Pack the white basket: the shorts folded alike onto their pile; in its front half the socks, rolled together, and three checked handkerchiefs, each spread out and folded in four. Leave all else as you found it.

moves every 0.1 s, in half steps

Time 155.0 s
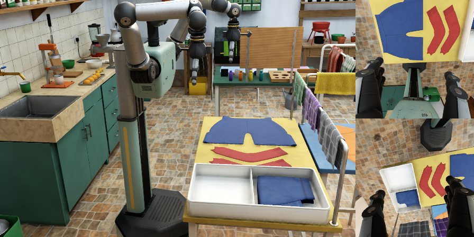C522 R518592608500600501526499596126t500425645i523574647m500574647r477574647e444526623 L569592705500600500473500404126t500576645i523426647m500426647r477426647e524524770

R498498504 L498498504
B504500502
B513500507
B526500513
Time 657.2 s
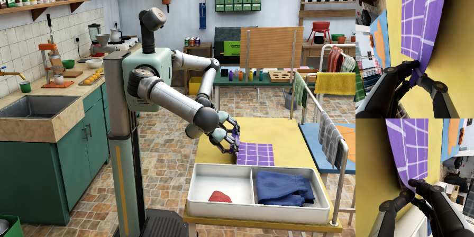C522 R562694630575565487564424489000t500492646i523496645m500509649r477496644e523623562 L572694687575565486436576511000t500503645i523501645m500488650r477501645e547619771

R464526503502500506500e496512501 L459528507502500506500
R465524508e493514498 L461526508502500506500e525480467
R467522506501500504500e492514496 L467522506501500504500e516486475
R470520504501500504500e491518495 L467522506501498504500e507498487
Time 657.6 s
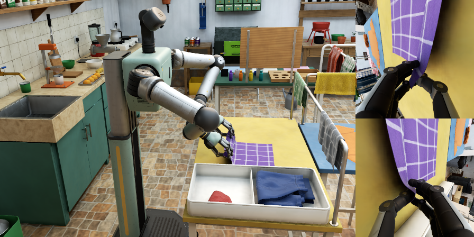C522 R555700631573567487566426489000t500492646i523496645m500509649r477496644e523624563 L565700689573568487433574512000t500503645i523501645m500488650r477501645e553613762

R473520504501500504500e489518493 L468518505501500504500e504502492
R474516503501500504500e491516495 L471518505501500504500e499508498
R475514504501500504500e492514496 L474516506501500504500e497510505
R477514503501500504500e492514496 L475514504501500504500e495512507
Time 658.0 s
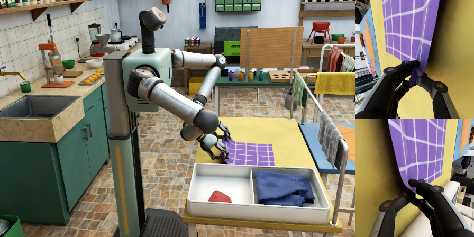C522 R550704632571570488569428488000t500492646i523496645m500509649r477496644e523626563 L560704689571570488431572512000t500502645i523501645m500488650r477501645e555612759

R480512503e492512496 L478510505501500504500e495512507
R487506503 L487506503e496510508
Le496508511
R497498500
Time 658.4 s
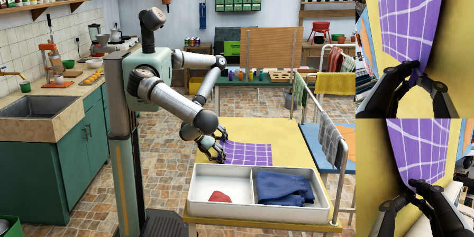C522 R547706633570571488570429488000t500492646i523496645m500509649r477496644e523627563 L557705690569571488430570513000t500502645i523501645m500488650r477501645e555613759

hold
R499496498 L497498500e491508518
R507490499501500504500 L503490495500500503500e459542567
R516482497501500507500 L514482492499500506500e418582609
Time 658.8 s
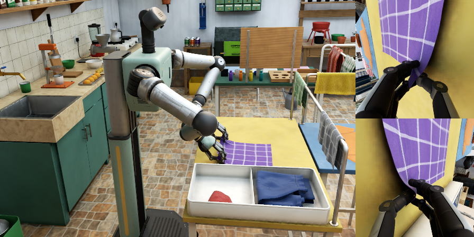C522 R548705633569572488571430488000t500492646i523496645m500509649r477496644e520629560 L558705689568572488429569512000t500502645i523501645m500488650r477501645e551617765

R515482493501500504500 L517482496499500506500e404594600
R513482494501500502500 L517484499500500503500e410582567
R515486493501500504500 L519486498501500502500e411580546
R516486495501500504500 L518484493501502502500e413580526
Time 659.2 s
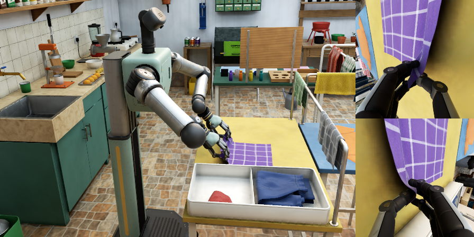C522 R551701632566574488573433487000t500492646i523496645m500509649r477496644e508639554 L561702688566574488427567512000t500502645i523501645m500487650r477501645e530637781

R513486494500500503500 L519484495500502503500e418582512
R515486496500500503500 L519484495500500503500e421578497
R517486496501500504500 L522484495500500503500e421580481
R521482494502500506500 L526480494501500504500e422584463
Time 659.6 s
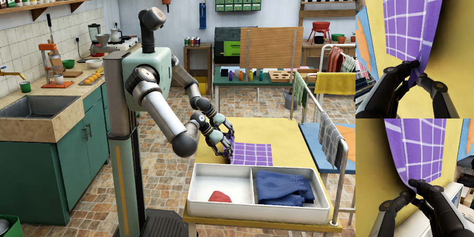C522 R556698631563577489576436487000t500492646i523496645m500509649r477496644e500648554 L566698687563577488424564513000t500502645i523501645m500487650r477501645e511655781

R522480492502500506500 L526478494502500506500e429580449
R525480493502500506500 L528478493501500504500e447566440
R526478494501500507500 L531478493502500506500e466554435
R526478494499500508500 L531476493502498509500
